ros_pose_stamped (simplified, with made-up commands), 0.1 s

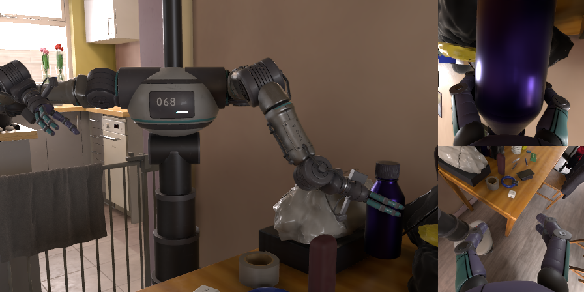R 273 -216 1068, 35 70 -62, 93 -31 18, 63, tips 0 -37 97, 8 37 97, -8 37 97. L 359 443 917, 0 92 -39, -100 -1 -1, 62, tips 0 36 96, 8 -37 97, -8 -36 97. Camera 1144 46 1174, -98 7 -16, 7 100 0
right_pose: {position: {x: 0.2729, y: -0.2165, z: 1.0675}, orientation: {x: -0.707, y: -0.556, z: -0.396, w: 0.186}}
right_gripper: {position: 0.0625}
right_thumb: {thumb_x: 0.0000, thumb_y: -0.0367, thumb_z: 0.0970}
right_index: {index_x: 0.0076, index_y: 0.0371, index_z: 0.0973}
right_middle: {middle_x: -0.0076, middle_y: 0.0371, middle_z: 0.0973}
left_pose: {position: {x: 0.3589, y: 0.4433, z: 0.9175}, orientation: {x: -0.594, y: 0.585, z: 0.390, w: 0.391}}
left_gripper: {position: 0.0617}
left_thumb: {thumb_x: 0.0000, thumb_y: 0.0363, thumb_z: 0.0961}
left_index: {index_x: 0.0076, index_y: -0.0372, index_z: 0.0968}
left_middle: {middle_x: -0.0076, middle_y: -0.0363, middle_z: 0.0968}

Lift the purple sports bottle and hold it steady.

right_pose: {position: {x: 0.2966, y: -0.1706, z: 1.0807}, orientation: {x: -0.757, y: -0.502, z: -0.371, w: 0.193}}
right_gripper: {position: 0.0621}
right_thumb: {thumb_x: 0.0000, thumb_y: -0.0389, thumb_z: 0.0955}
right_index: {index_x: 0.0076, index_y: 0.0344, index_z: 0.0964}
right_middle: {middle_x: -0.0076, middle_y: 0.0344, middle_z: 0.0964}
left_pose: {position: {x: 0.3618, y: 0.4303, z: 0.9538}, orientation: {x: -0.581, y: 0.593, z: 0.382, w: 0.406}}
left_gripper: {position: 0.0470}
left_thumb: {thumb_x: 0.0000, thumb_y: 0.0045, thumb_z: 0.0904}
left_index: {index_x: 0.0076, index_y: -0.0080, index_z: 0.0928}
left_middle: {middle_x: -0.0076, middle_y: -0.0081, middle_z: 0.0928}
